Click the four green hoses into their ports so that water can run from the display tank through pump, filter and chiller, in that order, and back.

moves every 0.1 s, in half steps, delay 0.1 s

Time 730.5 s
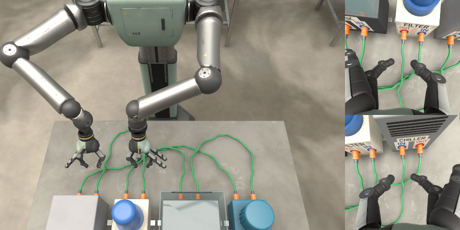C559 R407775350499588452400500503036t500473645i523603629m500526646r477600631e353677422 L463775348500588452400500499036t500528645i523400631m500474647r477397629e530682393

L502500502502500500500
hold
hold
hold
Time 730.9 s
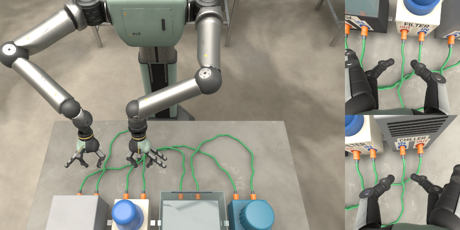C559 R407775349498588452400500503036t500473645i523603629m500526646r477600632e353677422 L463775348500588453400500499036t500528645i523400631m500474647r477397629e529682393

hold
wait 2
L504498502
hold
hold
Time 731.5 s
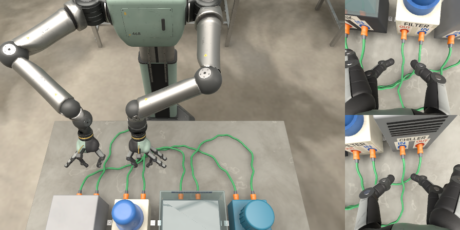C559 R407775350498588452400500503036t500473645i523603629m500526646r477600632e353677422 L463775348501588453400500499036t500528645i523400631m500474647r477397629e530682393

hold
hold
hold
hold
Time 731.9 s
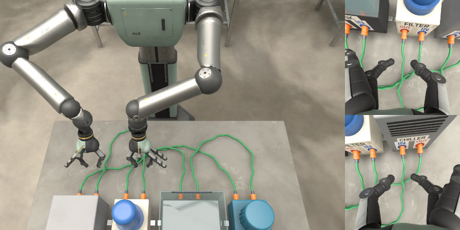C559 R407775350498588452400500503036t500473645i523603629m500526646r477600632e353677422 L463775348501588453400500499036t500528645i523400631m500474647r477397629e530682393

L502498502
hold
hold
hold
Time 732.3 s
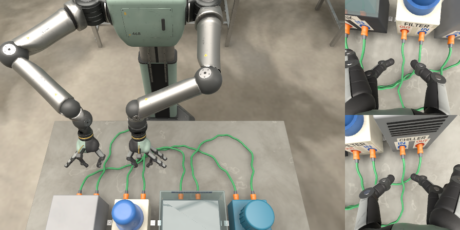C559 R407775350498588452400500503036t500473645i523603629m500526646r477600632e353677422 L463775348501588453400500499036t500528645i523400631m500474647r477397629e530682393

done
